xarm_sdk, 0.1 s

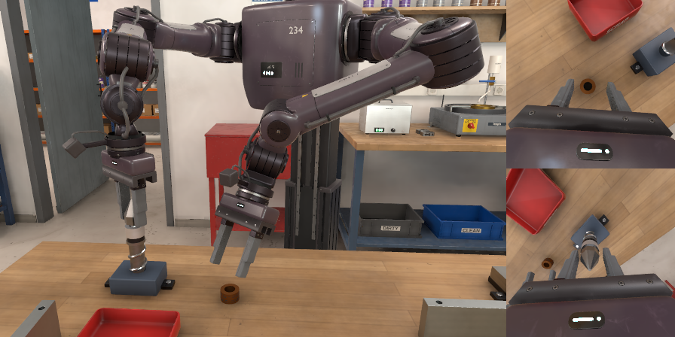R 582 -87 148, 0 0 -100, -22 -98 0, 42. L 523 87 69, 49 -10 -87, -21 -98 0, 58. Base. Camera 1011 429 419, -83 -49 -27, -51 86 0
right.set_servo_cartesian([582.3, -86.8, 147.6, 179.8, 0.1, -12.8])
right.set_gripper_position(328)
left.set_servo_cartesian([522.6, 87.0, 69.1, -179.8, -29.7, -12.1])
left.set_gripper_position(446)
base.move(0.0, 0.0, 0.0)

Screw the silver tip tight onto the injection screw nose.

right.set_servo_cartesian([581.8, -86.4, 149.9, 179.8, 0.1, 13.7])
left.set_servo_cartesian([522.5, 87.1, 69.0, -179.9, -29.7, -12.1])
base.move(0.0, 0.1, 0.0)
